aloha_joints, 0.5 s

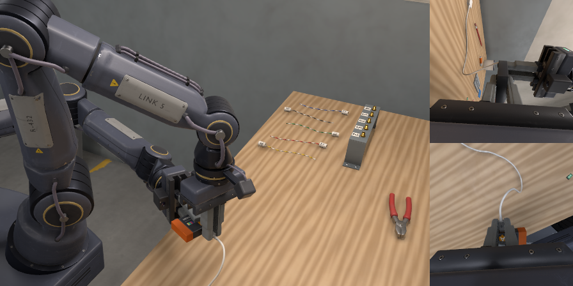R joints 44 -18 -18 118 -17 61 -121, 141 -480 137, 0 -2 -100, -91 42 -1, 10. L joints -27 99 62 75 23 25 -23, 160 -439 127, -59 -81 0, -1 0 100, 17. Torso joints 428. Camera -456 -742 689, 80 35 -49, 43 -90 5
[-0.464, 1.731, 1.087, 1.307, 0.405, 0.442, -0.403, 0.15, 0.764, -0.312, -0.313, 2.056, -0.303, 1.065, -2.106, 0.09, 0.428]

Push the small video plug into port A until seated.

[-0.476, 1.738, 1.091, 1.297, 0.407, 0.437, -0.405, 0.00, 0.782, -0.310, -0.294, 2.062, -0.280, 1.073, -2.115, 0.00, 0.429]
